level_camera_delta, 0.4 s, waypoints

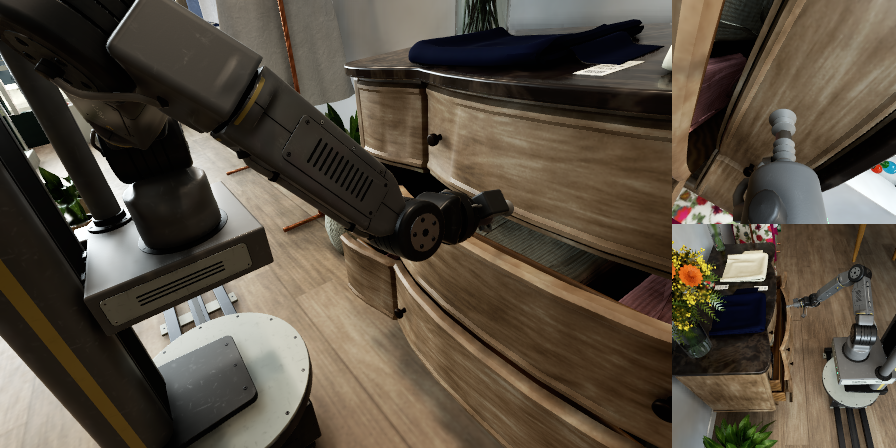R 212 284 465, 83 26 50, -20 -68 70, 40. Base. Camera 768, -7 51 86, 99 14 0

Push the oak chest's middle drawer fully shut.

R446599468500500500500 B500500500
